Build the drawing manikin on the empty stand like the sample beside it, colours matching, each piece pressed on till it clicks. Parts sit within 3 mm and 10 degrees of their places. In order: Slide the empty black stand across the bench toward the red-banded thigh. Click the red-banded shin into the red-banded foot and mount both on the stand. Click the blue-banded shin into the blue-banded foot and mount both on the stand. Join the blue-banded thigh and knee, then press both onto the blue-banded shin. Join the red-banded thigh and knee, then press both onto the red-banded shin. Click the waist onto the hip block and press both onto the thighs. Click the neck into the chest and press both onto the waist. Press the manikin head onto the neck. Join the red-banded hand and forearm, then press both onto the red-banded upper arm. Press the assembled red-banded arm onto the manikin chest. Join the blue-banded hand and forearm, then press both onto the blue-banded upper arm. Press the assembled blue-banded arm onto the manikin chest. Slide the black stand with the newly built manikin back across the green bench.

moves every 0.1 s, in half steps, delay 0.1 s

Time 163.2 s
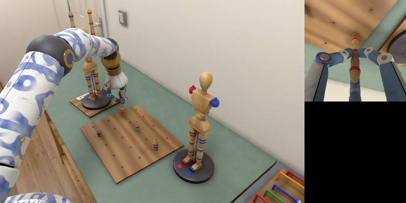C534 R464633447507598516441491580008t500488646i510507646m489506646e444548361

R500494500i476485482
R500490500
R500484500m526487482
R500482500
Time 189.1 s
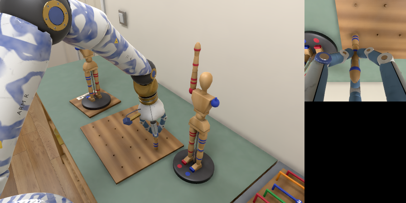C534 R501631394514599510489491599008t500488646i510507646m489506646e456519335

R500492500
hold
R500498500
hold
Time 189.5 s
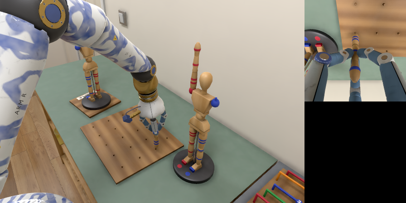C534 R501629394514598510489491599009t500488646i510507646m489506646e456519334

hold
R507478490
R512454479
R519426465
R525410459
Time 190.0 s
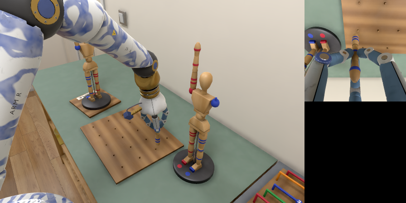C534 R503623391514598510489491599009t500488646i510507646m489506646e455516331

R528400456497500501500t500514492i483487488m519491488
R529398454t500516491i481486486m521490486
R529398454t500518490i479485484m523488484
R527400453499500502500t500519489i477484482m524487483
